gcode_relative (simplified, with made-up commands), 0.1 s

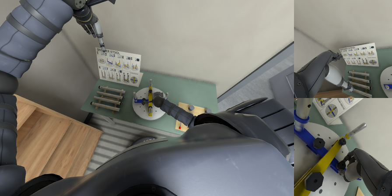R 431 -231 70, -5 -17 -98, 96 -27 0, 10, tips 15 33 123, 14 72 123, 6 44 68, -10 40 60, -21 40 55. L 601 24 540, 0 0 -100, -100 0 0, 96, tips 15 12 123, 21 -106 124, 4 -106 125, -13 -107 122, -28 -104 102. Base. Head -20 62. Camera 109 -22 820, 44 -16 -88, -34 -94 0

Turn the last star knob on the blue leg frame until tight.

T1 G91 G1 X-0.4 Y0.0 Z-0.1 A0.0 B0.0 C0.0 S0.4
T1 M100 (middle) 0.0 0.0 -1.4
T1 M100 (ring) 0.0 0.5 -1.2
